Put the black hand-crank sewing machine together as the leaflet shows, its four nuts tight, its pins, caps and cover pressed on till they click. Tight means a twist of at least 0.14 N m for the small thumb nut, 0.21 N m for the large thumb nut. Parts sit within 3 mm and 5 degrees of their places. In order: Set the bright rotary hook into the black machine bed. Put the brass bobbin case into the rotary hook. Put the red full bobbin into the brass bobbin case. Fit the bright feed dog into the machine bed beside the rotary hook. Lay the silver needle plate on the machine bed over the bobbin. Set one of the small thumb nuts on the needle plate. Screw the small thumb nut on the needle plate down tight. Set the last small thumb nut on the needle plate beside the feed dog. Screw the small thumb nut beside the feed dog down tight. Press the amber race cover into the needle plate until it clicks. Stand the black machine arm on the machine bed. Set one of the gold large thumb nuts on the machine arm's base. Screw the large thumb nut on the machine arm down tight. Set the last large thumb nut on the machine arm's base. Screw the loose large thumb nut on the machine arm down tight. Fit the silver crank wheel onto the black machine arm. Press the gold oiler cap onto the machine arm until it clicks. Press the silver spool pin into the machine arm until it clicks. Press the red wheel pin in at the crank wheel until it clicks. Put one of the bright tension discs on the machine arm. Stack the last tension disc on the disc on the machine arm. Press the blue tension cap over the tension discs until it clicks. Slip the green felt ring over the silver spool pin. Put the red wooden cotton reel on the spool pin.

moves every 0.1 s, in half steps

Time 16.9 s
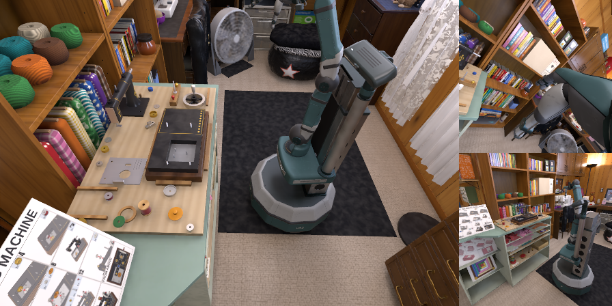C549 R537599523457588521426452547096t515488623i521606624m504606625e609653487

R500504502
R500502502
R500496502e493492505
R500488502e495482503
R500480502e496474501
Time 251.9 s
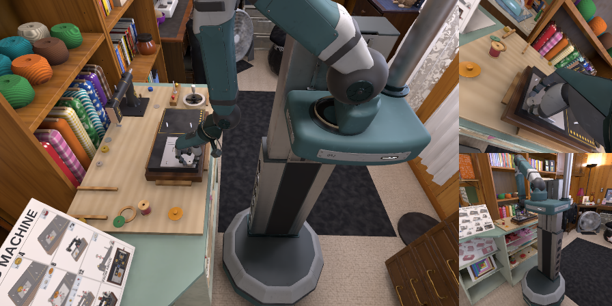C549 R471661384498600500402498521007t508532624i522564625m507545569e500521384

Rt496500500i504501500
Rt494502500i505498500
Rt494505500i506496500
Rt497505500i504495500
Rt503509499i499492498
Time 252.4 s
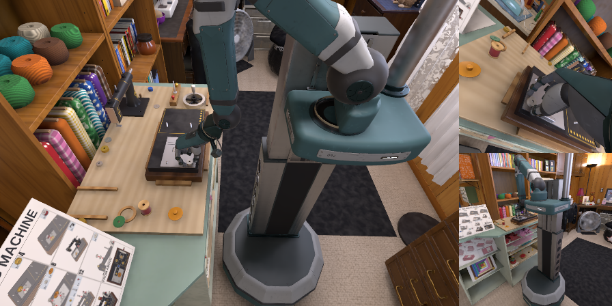C549 R471661384498600500402498521004t501534625i529563625m507545569e500521384

Rt509513498i494487497
Rt512516497i493485495
Rt514511498i495490497
hold
hold
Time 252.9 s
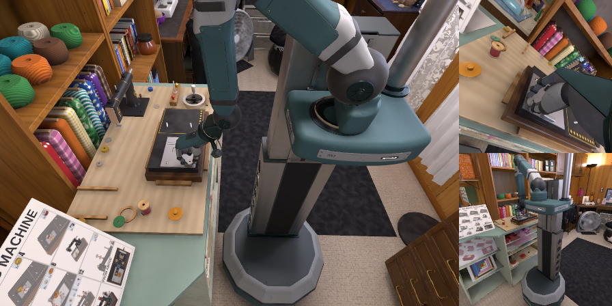C549 R471661384498600500402498521001t507535625i526558625m507545569e500521384

hold
hold
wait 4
Rt504514496
Rt498507498i500497498
Rt493501499i503503500
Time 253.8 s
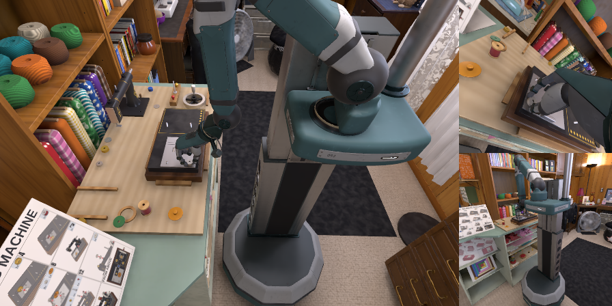C549 R471661384498600500402498521002t506535625i526559625m507545569e500521384

Rt495499499i503505500
Rt500497499i499507500
Rt507495499i493507500
Rt512495500i489505500
Rt499500500i501500500
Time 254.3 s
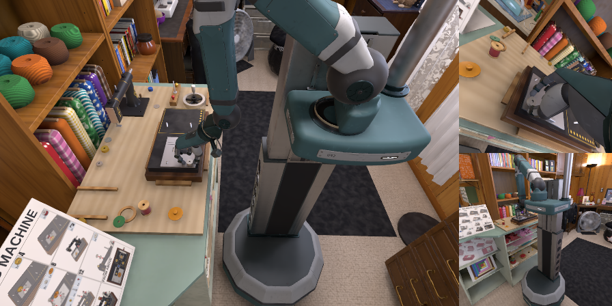C549 R471661384498600500402498521011t511530624i520567625m507545569e500521385

Rt500499500i499499500m500499502
Rt504497500i496499500m499499505
hold
hold
Ri497500500
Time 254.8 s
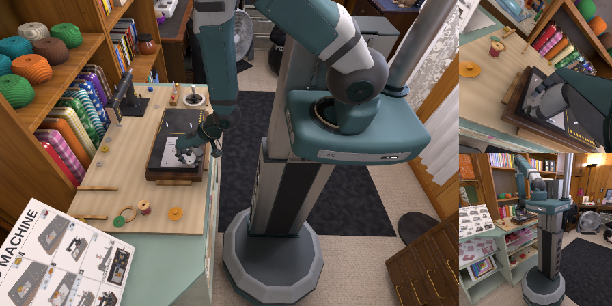C549 R471661384498600500402498521013t515527624i516567625m506544574e500521384

R505500522500498502500i499500500
hold
hold
Rt500502500i500499500
Rt500505500i500497500
hold
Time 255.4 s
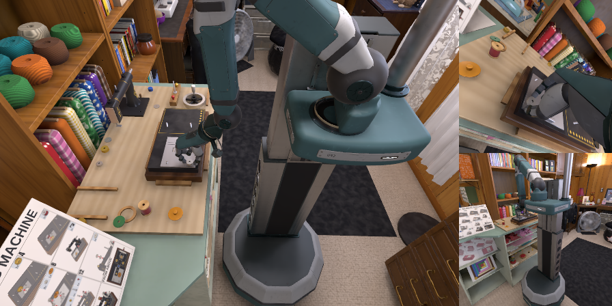C549 R471661384497600501402497521010t515530624i516566625m506544574e500521384

Rt500504500i500496500
Rt500500499i499500500
Rt500505499i500495499
Rt501510497i501490497m500500497
Rt501514496i502486496
hold
Rt502513496m500500497
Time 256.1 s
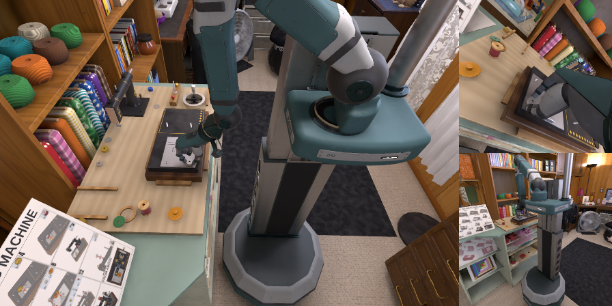C549 R471661384497600501402497521006t515533624i515563625m506544571e500521384

hold
Rm500500497
Rm500500497
hold
Rm500500497
hold
Rm500500497
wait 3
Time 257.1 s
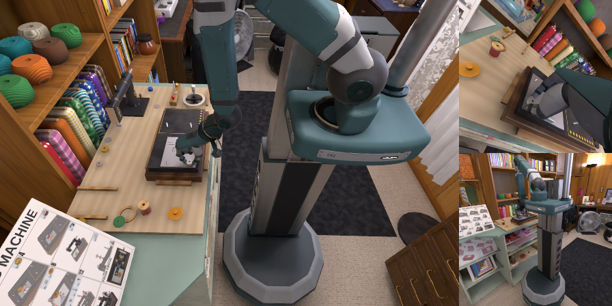C549 R471661384497600501402497521006t515533624i515563625m506544564e500521384

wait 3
Rt501511497i502489497m500500501
Rt500498500i500502500m500500502
Rt499495500i500505500m500500503
Rt495496500i504504500m500500503
Rt490500500i510500500
Rt487505500i513495500m500500502
Rt489507500i511493500m500500502
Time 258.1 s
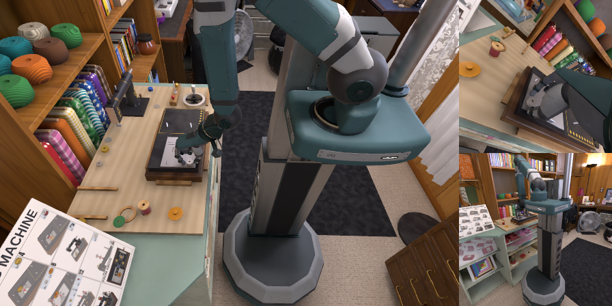C549 R471661384497600501402497521010t506530624i525566625m506544567e500521384

Rt497509500i504492499
Rt506512499i497488498
Rt511515498i492485496m500500501
Rt513509499i494489497
Ri495491496m500500501
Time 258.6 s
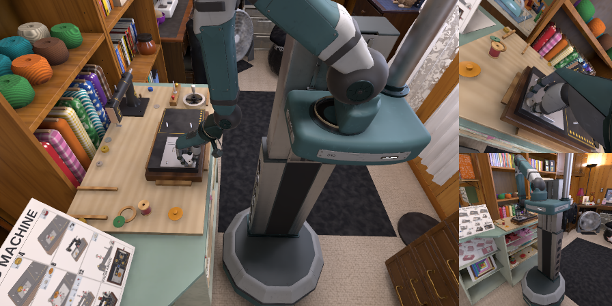C549 R471661384497600501402497521000t503538624i526557625m506544569e500521384

Rt513509498i496491496
Rt513511496i495490495
Ri494489495
Rt512513495m500500501
Rt512514495i495487495
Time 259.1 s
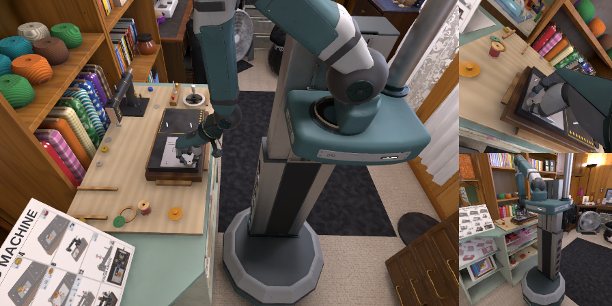C549 R471661384497600501402497521003t508535624i522561625m506544570e500521384

Rt511515494
Ri498486495
Rt504499499i498501499
Rt502497500i498504500
Rt502495500i499505500
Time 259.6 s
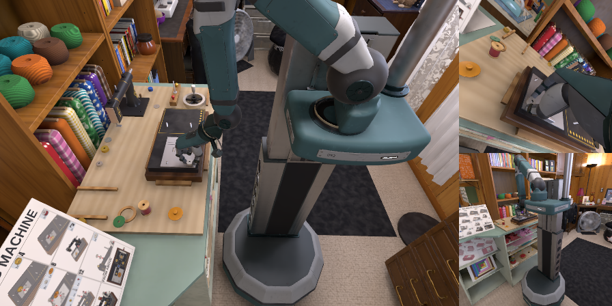C549 R471661384497600501402497521007t515532624i516564625m506544571e500521384

Rt498496500i501504500
Rt492499500i507501500
Rt486504500i512497500
Rt486507500i513493500
Rt492508499i507492499
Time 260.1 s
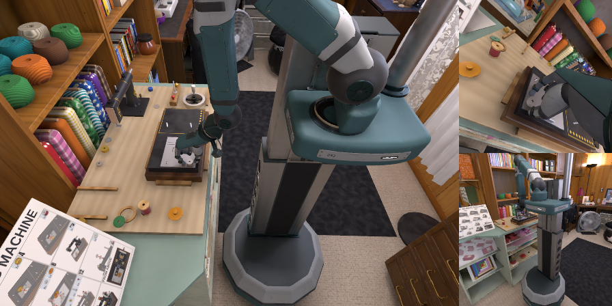C549 R471661384497600501402497521008t503531624i527565625m506544571e500521384

Rt502511499i500489498
Rt510514498i494486496
Rt512514498i493486496
Rt513509499i495490497
Rt512509498i495491496
